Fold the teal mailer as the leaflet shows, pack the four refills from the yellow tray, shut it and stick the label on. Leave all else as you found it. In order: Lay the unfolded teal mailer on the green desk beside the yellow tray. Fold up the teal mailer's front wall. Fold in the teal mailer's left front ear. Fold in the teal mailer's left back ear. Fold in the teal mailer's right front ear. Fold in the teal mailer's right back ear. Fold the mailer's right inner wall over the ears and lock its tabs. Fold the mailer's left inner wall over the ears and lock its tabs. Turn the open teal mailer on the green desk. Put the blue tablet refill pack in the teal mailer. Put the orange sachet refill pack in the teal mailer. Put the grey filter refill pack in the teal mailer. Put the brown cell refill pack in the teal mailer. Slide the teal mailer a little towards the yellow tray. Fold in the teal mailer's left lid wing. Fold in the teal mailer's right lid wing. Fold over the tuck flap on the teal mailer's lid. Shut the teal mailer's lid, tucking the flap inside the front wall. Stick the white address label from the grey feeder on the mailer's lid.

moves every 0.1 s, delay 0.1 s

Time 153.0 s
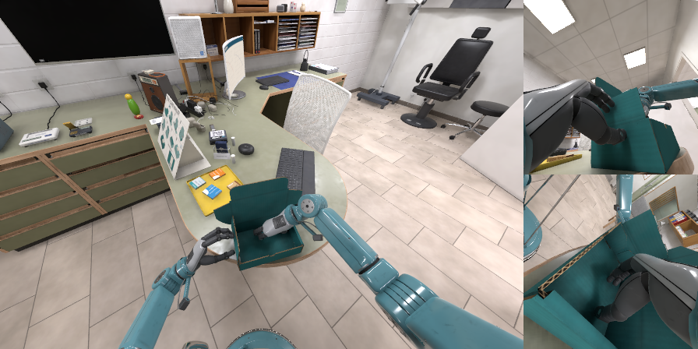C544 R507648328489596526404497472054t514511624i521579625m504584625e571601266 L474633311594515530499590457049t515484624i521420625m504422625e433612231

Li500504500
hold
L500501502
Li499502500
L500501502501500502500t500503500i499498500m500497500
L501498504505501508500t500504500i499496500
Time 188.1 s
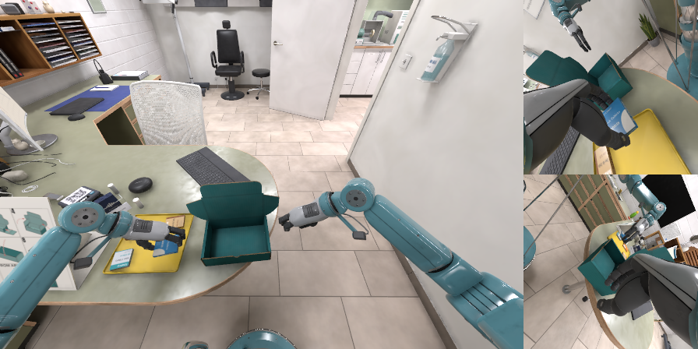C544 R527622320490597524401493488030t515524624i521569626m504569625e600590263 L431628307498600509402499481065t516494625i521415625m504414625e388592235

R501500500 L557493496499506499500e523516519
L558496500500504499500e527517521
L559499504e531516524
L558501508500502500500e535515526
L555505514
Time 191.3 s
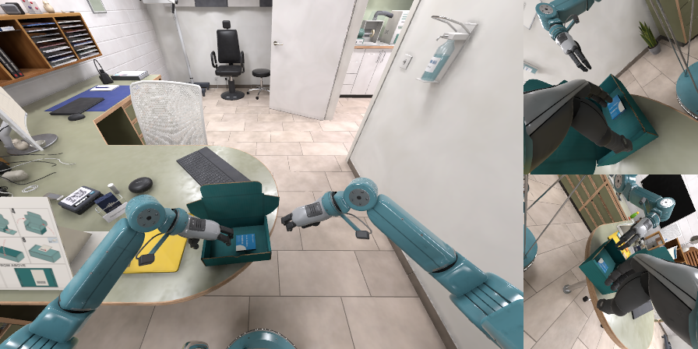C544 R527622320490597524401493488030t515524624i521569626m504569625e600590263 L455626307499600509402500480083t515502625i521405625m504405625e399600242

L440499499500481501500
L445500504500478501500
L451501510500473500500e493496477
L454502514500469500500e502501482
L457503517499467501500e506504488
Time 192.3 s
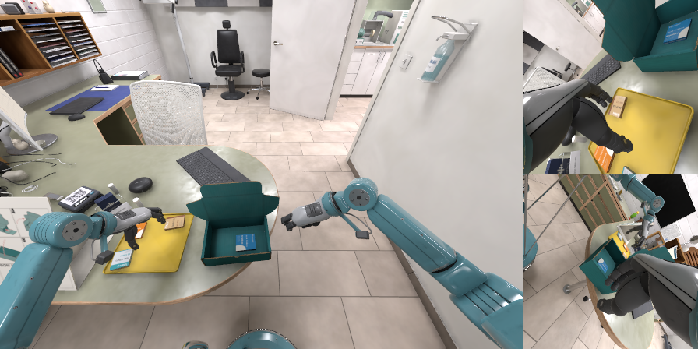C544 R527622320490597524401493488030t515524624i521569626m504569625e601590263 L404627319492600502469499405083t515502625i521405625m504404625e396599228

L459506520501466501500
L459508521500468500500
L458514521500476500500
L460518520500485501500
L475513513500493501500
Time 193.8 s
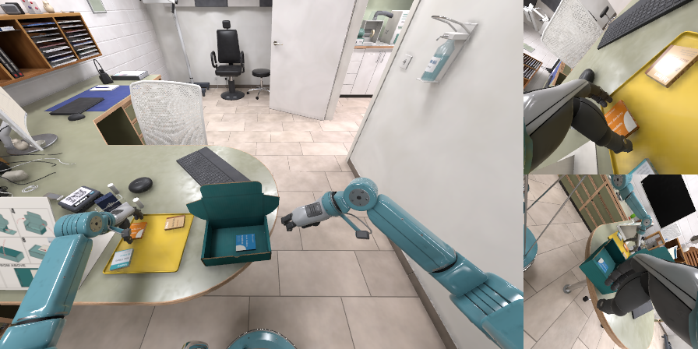C544 R527622320490597524401493488030t515524624i521569626m504569625e601589263 L380647331492600498516499401083t515502625i521405625m504404625e402602238

L500504500
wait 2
Lt500498500i500503500m500503500
Lt500496500i500505500m500505500
Lt500496500i500505500m500505500
Lt500496500i500506500m500505500
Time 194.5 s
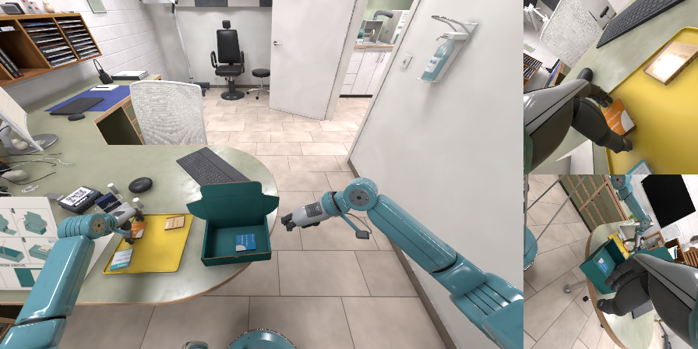C544 R527622320490597524401493488030t515524624i521569626m504569625e601589263 L380648331492600498516500401077t515500625i521408625m504408625e402602238

Lt500496500i500506500m500505500
Lt500496500i500506500m500505500
Lt500496500i500506500m500505500
Lt500496500i500506500m500505500
Lt500496500i500506500m500505500
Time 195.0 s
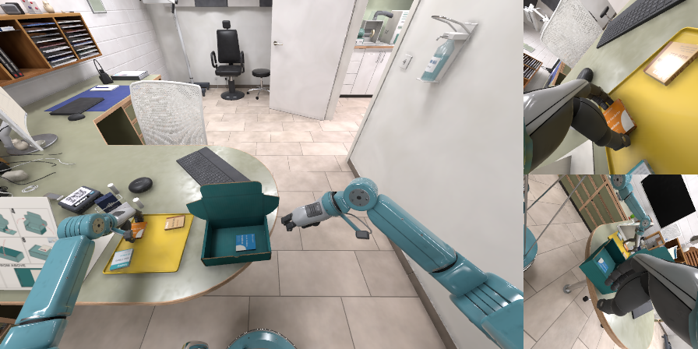C544 R527622320490597524401493488030t515524624i521569626m504569625e601589263 L380648331492600499516500401065t516494625i521415625m504415625e402602238

Lt500498500i500502500m500501500
Lt500490500i500506500m500502500
Lt500482499i500510499m500504499
Lt500480499i500512499m500506499
Lt501480498i500514499m500508499
L500499500
L500495500
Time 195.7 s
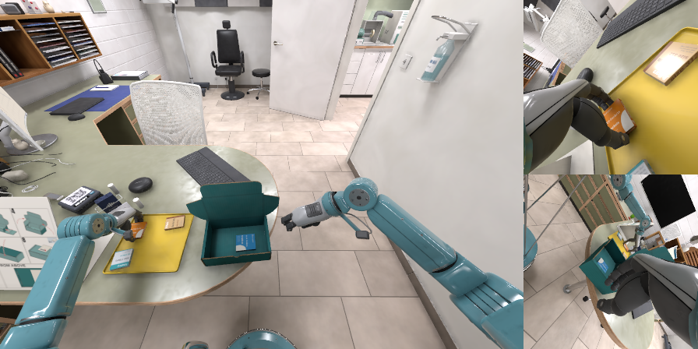C544 R527622320490597524401493488030t515524624i521569626m504569625e601590263 L380648331492600498516500401061t515492624i521417625m504416625e402602238

L500487500
L500472500
L500462500e494496503
L500472500
L500489500500500500500
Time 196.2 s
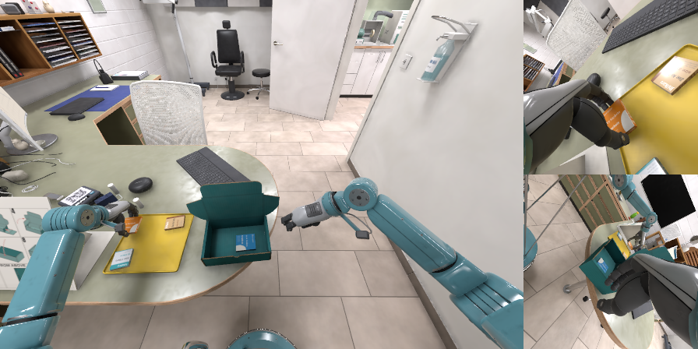C544 R527622320490597524401493488030t515524624i521569626m504569625e601589263 L380635331492600499516500401061t515493624i522417625m504417625e400600239

hold
hold
L518497492500513500500
L536494483500525500500
L544493479500531500500
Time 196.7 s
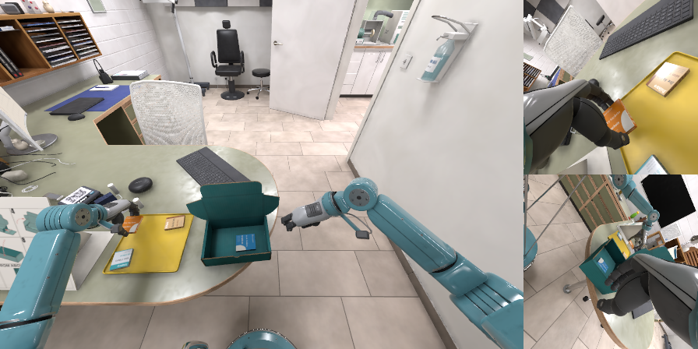C544 R527622320490597524401493488030t515524624i521569626m504569625e601589263 L387633328491600500498500400061t515493624i522417625m504417625e398600234

L544493479500531500500
L544493479500531500500
L544493478499531499500
L544493478499532499500
L544493478500532499500e493494497
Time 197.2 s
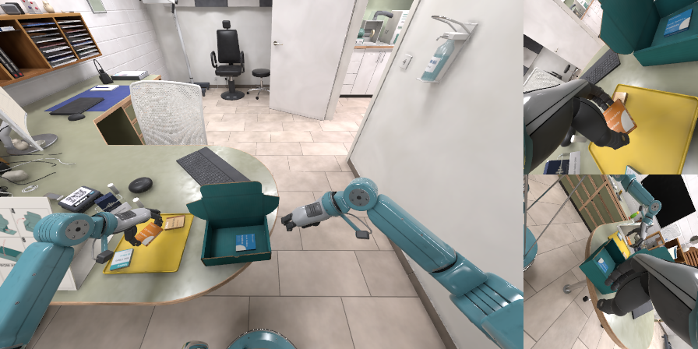C544 R527622320490597524401493488030t515524624i521569626m504569625e601590263 L410629317492600505445499416061t515493624i522417625m504417625e393596227

L544493479500531499500
L544493479499531499500
L545494482499531499500
L547494485500531499500
L551496490500526500500e510507524
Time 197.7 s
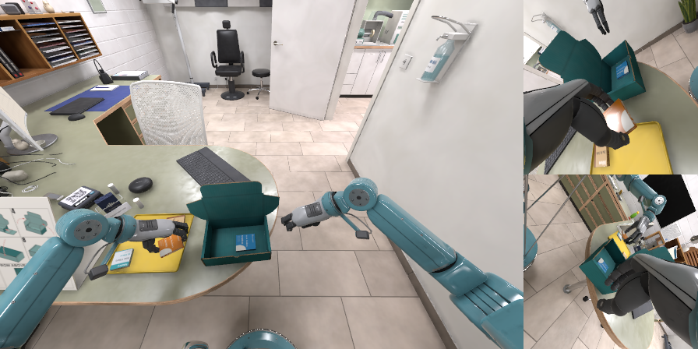C544 R527622320490597524401493488030t515524624i521569626m504569625e601590263 L434626307496600508409500459061t515493624i522417625m504417625e390594231

L555498495500520500500
L558500501500516499500
L559501506500514499500
L558503512500510499500
L556506516500507500500e541512533
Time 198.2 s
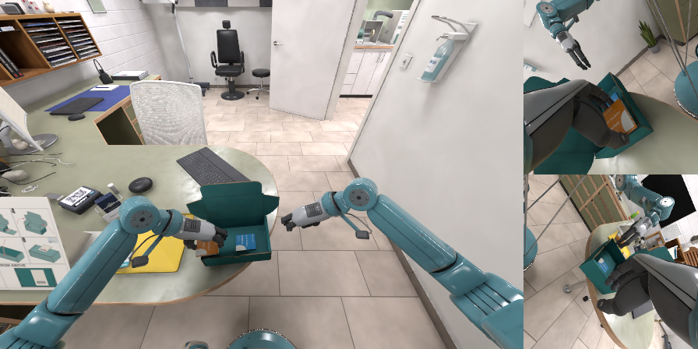C544 R527622320490597524401493488030t515524624i521569626m504569625e601589263 L464627309499600509401500486061t515493624i522417625m504417625e404600248

L550513518
L542520520500501499500
L530532519
L520539517
L509532511
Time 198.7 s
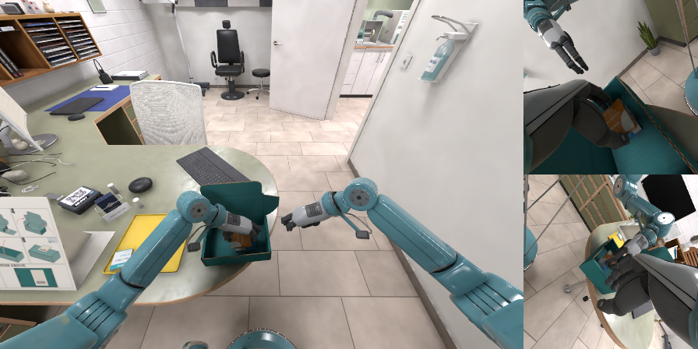C544 R527622320490597524401493488030t515524624i521569626m504569625e601589263 L484639318499600508400500490061t515493624i522417625m504417625e421604258

L502518504
L499509500
L499505500t502485499i499510499m500505499
Lt501495500i500503500m500502500
L500501500t500501500i500499500m500499500
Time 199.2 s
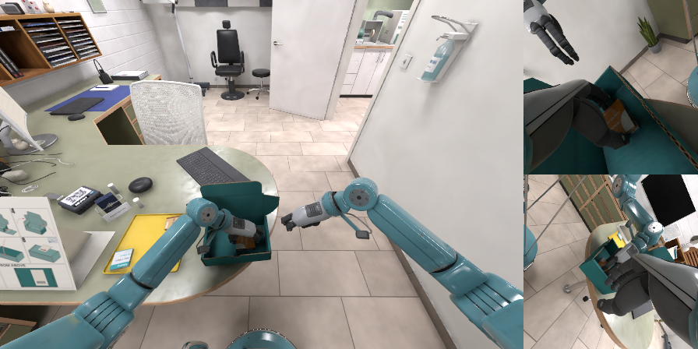C544 R527622320490597524401493488030t515524624i521569626m504569625e601589263 L485645320499600509401500490062t516493624i521417625m504417625e422604258

Lt499501500i500499500m500498500
Lt499501500i500498500m500498500
Lt499502500i500498500m500497500
Lt500503500i500497500m500497500
hold
L500498500t500499500i500497500m500498500
L500488500t500499500
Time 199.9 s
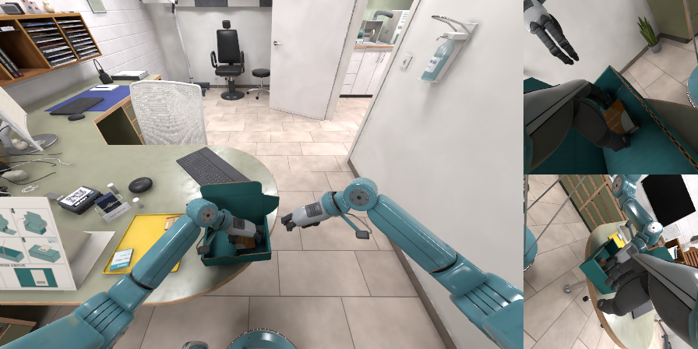C544 R527622320490597524401493488030t515524624i521569626m504569625e601589263 L485645320499600509401500490070t515497624i521413625m504412625e422604257

L499477499
L498466493t500499500
L494462486e492498499
L475470481e480498489
L456483479t500502500i500497500m500497500
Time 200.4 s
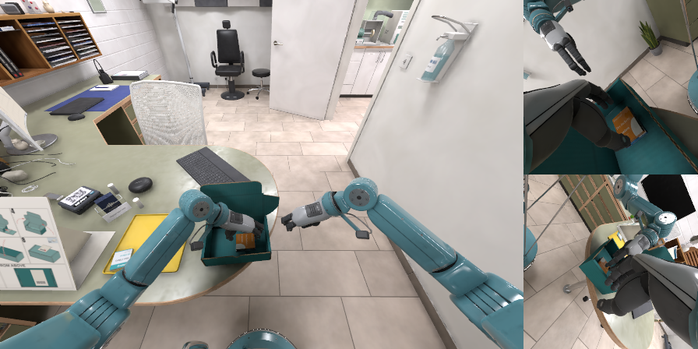C544 R527622320490597524401493488030t515524624i521569626m504569625e600589263 L483630316499600509401500490070t516496624i521411625m504411625e417603257

L444491480499498500500t500503500
L442493483499494500500m500497500
L441495487500490500500e462488465
L441498491500486501500e468487463
L443500494499484501500e473487465
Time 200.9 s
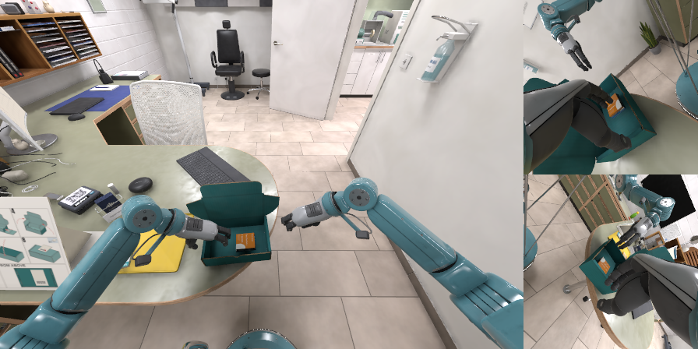C544 R527622320490597524401493488030t515524624i521569626m504569625e601589263 L453625307499600509402501479075t515498624i522408625m504408625e396598239

L447500496499482501500e479487467
L453501499500477500500e488492467
L458502500500472500500e496496468
L462502501500470501500e503501472
L465502502500469501500
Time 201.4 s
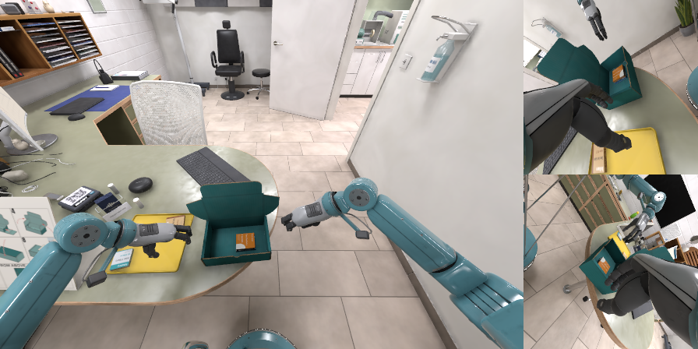C544 R527622320490597524401493488030t515524624i521569626m504569625e601590263 L428626305496600507419501441075t515498624i521408625m504408625e391594222

L466503502500469501500
L466503502500469501500
L466502502500469501500
L468502502500471500500
L480502502500482500500
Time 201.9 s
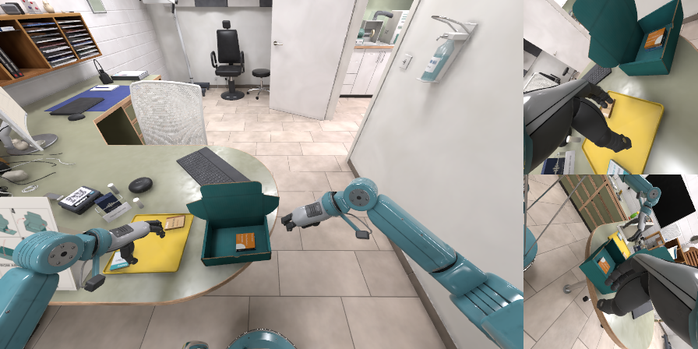C544 R527622320490597524401493488030t515524624i521569626m504569625e601589263 L409627306492600503463500407075t515498624i521408625m504408625e397597214

L493501501
L499500500500499501500
hold
hold
L487501501500488500500e509506501
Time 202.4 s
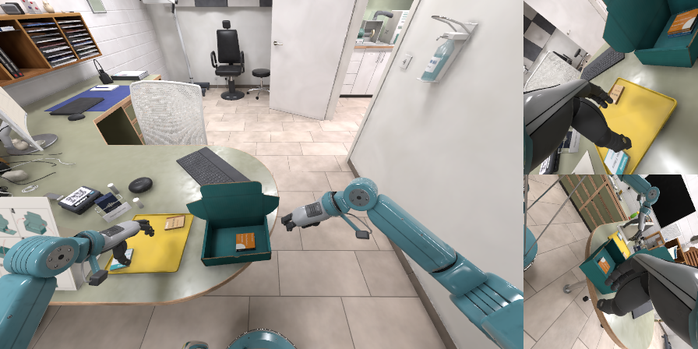C544 R527622320490597524401493488030t515524624i521569626m504569625e601589263 L406627306492600502474500403075t515498624i521408625m504408625e398598214

L472502503500475500500e516511502
L465505503500469500500e518511505
L463508502500470500500e516510507
L461514502500477501500
L463517502500486501500
